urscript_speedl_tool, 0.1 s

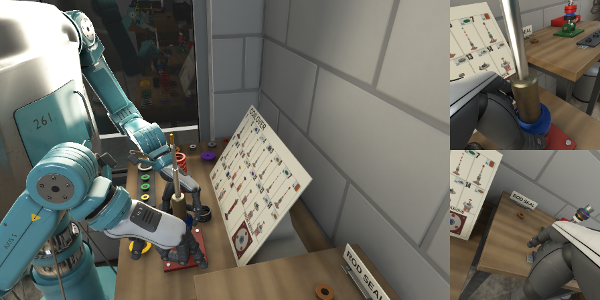R -95 409 328, 2 99 14, 99 0 -16, 72, tips 15 -12 123, 16 105 124, 6 44 74. L -110 522 537, -8 85 -52, -99 0 15, 34, tips 15 -13 124, 16 -80 125, 6 -44 71. Base. Camera 1329, 0 51 86, 100 0 0

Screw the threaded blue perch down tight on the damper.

speedl(in_tool([0.000, 0.000, 0.000, 0.00, 0.00, 0.00]), a=5) # right
rq_move(65) # right
set_thumb([0.000, 0.000, 0.000]) # right
set_index([0.000, 0.000, 0.000]) # right
set_middle([0.000, 0.000, 0.000]) # right
speedl(in_tool([0.006, 0.004, 0.005, -0.27, 0.00, 0.45]), a=5) # left
rq_move(203) # left
set_thumb([0.000, -0.028, -0.012]) # left
set_index([-0.005, 0.023, -0.019]) # left
set_middle([0.000, 0.000, -0.012]) # left
set_base([0.000, 0.000, 0.00])
